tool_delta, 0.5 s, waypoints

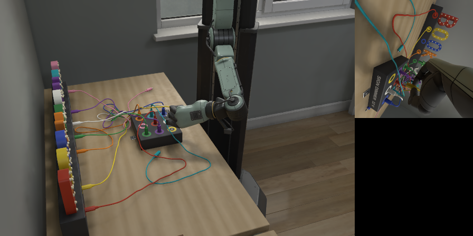R -18 712 1154, -50 29 82, -84 8 -54, 0, tips 21 42 129, 25 67 131, 8 54 76, -14 52 67. Base. Camera 840, 0 53 85, 100 1 0

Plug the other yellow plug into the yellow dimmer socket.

R520506528484501513501t502514493i503486491m500501499r500500500 B500500500
